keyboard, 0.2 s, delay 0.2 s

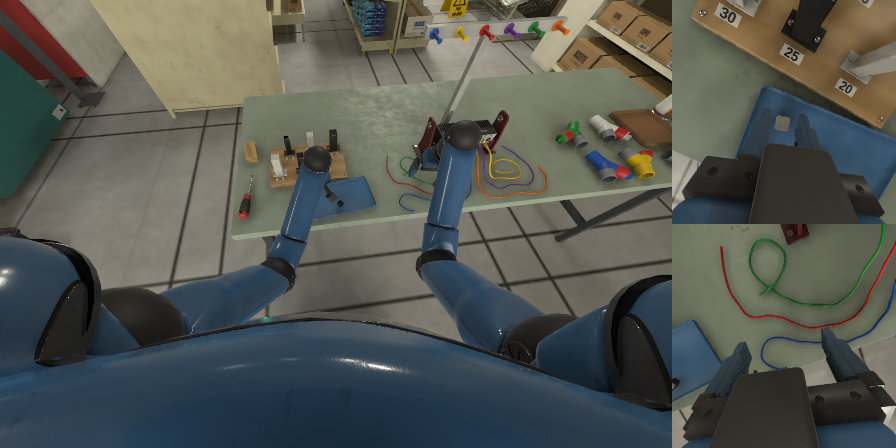R 305 577 510, 2 94 34, 100 0 -6, 94. L -84 651 503, -15 94 31, 89 0 45, 34. Camera 697, 0 88 48, 100 0 0

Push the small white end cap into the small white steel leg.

L> f7
